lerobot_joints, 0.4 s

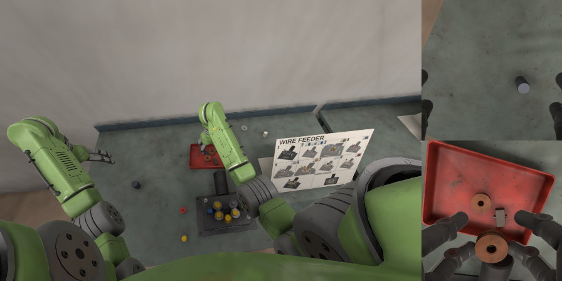R joints -18 -9 58 56 131 133 -131, 493 -67 122, 0 0 -100, 16 -99 0, 47, tips 18 -31 147, 18 31 147, -18 23 147, -18 -24 147. L joints 34 -20 81 51 120 148 -155, 421 423 204, 0 0 -100, 49 -87 0, 126, tips 18 74 147, 18 -74 147, -18 -74 147, -18 74 147. Torso joints 843. Base. Head -8 58. Camera 106 -8 825, 52 -8 -85, -14 -99 0
{"right_j1.pos": -17.6, "right_j2.pos": -9.1, "right_j3.pos": 58.4, "right_j4.pos": 56.0, "right_j5.pos": 130.9, "right_j6.pos": 132.9, "right_j7.pos": -130.7, "right_grip.pos": 37, "right_thumb_x.pos": 18.3, "right_thumb_y.pos": -31.2, "right_thumb_z.pos": 146.7, "right_index_x.pos": 18.4, "right_index_y.pos": 31.3, "right_index_z.pos": 146.6, "right_middle_x.pos": -18.4, "right_middle_y.pos": 22.9, "right_middle_z.pos": 146.7, "right_ring_x.pos": -18.4, "right_ring_y.pos": -24.2, "right_ring_z.pos": 147.0, "left_j1.pos": 33.8, "left_j2.pos": -19.6, "left_j3.pos": 81.5, "left_j4.pos": 50.9, "left_j5.pos": 119.9, "left_j6.pos": 147.9, "left_j7.pos": -154.7, "left_grip.pos": 100, "left_thumb_x.pos": 18.4, "left_thumb_y.pos": 74.0, "left_thumb_z.pos": 146.6, "left_index_x.pos": 18.4, "left_index_y.pos": -74.1, "left_index_z.pos": 146.5, "left_middle_x.pos": -18.4, "left_middle_y.pos": -74.1, "left_middle_z.pos": 146.5, "left_ring_x.pos": -18.4, "left_ring_y.pos": 74.1, "left_ring_z.pos": 146.5, "t1.pos": 842.8, "forward.pos": 0.0, "left.pos": 0.0, "turn_left.pos": 0.0, "pan.pos": -8.1, "tilt.pos": 58.0}

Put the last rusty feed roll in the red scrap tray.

{"right_j1.pos": -17.7, "right_j2.pos": -10.1, "right_j3.pos": 59.0, "right_j4.pos": 56.7, "right_j5.pos": 130.7, "right_j6.pos": 133.3, "right_j7.pos": -130.9, "right_grip.pos": 37, "right_thumb_x.pos": 18.3, "right_thumb_y.pos": -31.5, "right_thumb_z.pos": 147.0, "right_index_x.pos": 18.4, "right_index_y.pos": 31.0, "right_index_z.pos": 146.9, "right_middle_x.pos": -18.4, "right_middle_y.pos": 3.5, "right_middle_z.pos": 140.0, "right_ring_x.pos": -18.4, "right_ring_y.pos": -5.4, "right_ring_z.pos": 141.1, "left_j1.pos": 34.0, "left_j2.pos": -20.7, "left_j3.pos": 82.2, "left_j4.pos": 51.6, "left_j5.pos": 119.8, "left_j6.pos": 148.2, "left_j7.pos": -155.1, "left_grip.pos": 100, "left_thumb_x.pos": 18.4, "left_thumb_y.pos": 74.0, "left_thumb_z.pos": 146.6, "left_index_x.pos": 18.4, "left_index_y.pos": -74.1, "left_index_z.pos": 146.5, "left_middle_x.pos": -18.4, "left_middle_y.pos": -74.1, "left_middle_z.pos": 146.5, "left_ring_x.pos": -18.4, "left_ring_y.pos": 74.1, "left_ring_z.pos": 146.5, "t1.pos": 842.8, "forward.pos": 48.2, "left.pos": 11.2, "turn_left.pos": 0.0, "pan.pos": -8.2, "tilt.pos": 57.8}
